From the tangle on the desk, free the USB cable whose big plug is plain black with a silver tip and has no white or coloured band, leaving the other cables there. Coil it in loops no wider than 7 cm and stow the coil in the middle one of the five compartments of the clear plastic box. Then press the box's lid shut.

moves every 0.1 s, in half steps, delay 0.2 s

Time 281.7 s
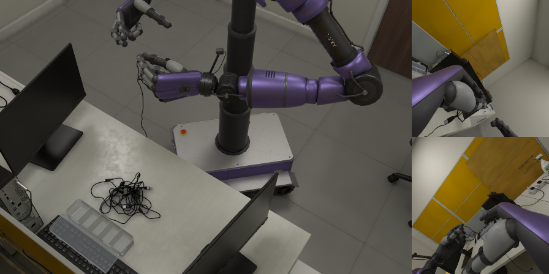C551 R444780621553509416415500447168t526481716i542683718m511683719r483570615l463568604e455733810 L449768565433500575575500567000t526426718i531405720m511421610r482425598l461426589e643752517

hold
hold
hold
hold
hold
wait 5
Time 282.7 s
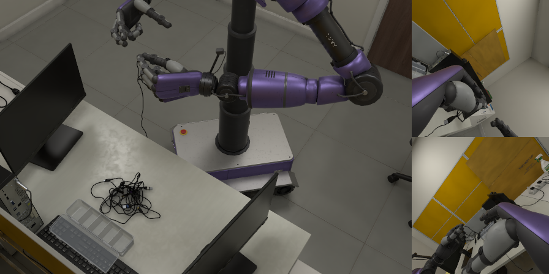C551 R444780621553509416415500447168t526481716i542683718m511683719r483570615l463568604e454733810 L449768565433500575575500567000t526426718i531405720m511421610r482425598l461426589e643752517

hold
hold
hold
hold
hold
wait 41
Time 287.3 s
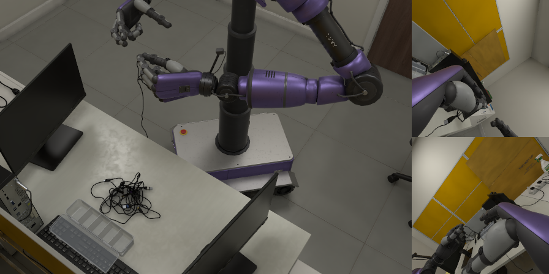C551 R444780621553509416415500447168t526481716i542683718m511683719r483570615l463568604e454733810 L449768565433500575575500567000t526426718i531405720m511421610r482425598l461426589e643752517

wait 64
R508502493502504495500t500513502i500489501m500492500
R510508490504508491500t500517502i500485501m500488500
R516510487503512489500t500515501i500487500m500488500
R515510489503512489500t500510500i500489500m500488500
R516510488503512489500t500510499i500488500m500488500
R514510488503512489500t500511500i500487500m500488500
